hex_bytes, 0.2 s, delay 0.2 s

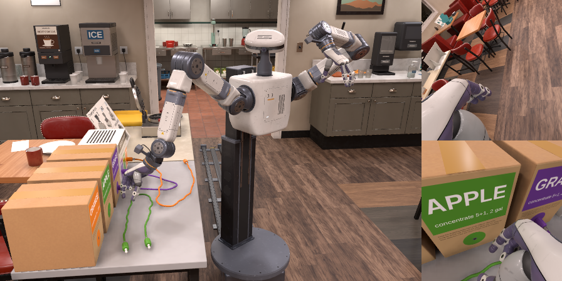R -308 638 1199, -20 86 -47, -81 12 57, 22, tips 15 22 125, 15 73 125, 6 43 74, -10 40 66, -21 39 59. L 513 265 1488, 0 100 0, -63 0 78, 96, tips 15 12 123, 21 -106 124, 4 -106 125, -13 -107 122, -28 -104 102. Base. Camera 739, 0 33 94, 100 0 0

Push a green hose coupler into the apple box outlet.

9027298AF8A37DC65CC75800800800800800800800800800800800800800800800800800800800800800000800800800800800800800800800800800800800800800800800800
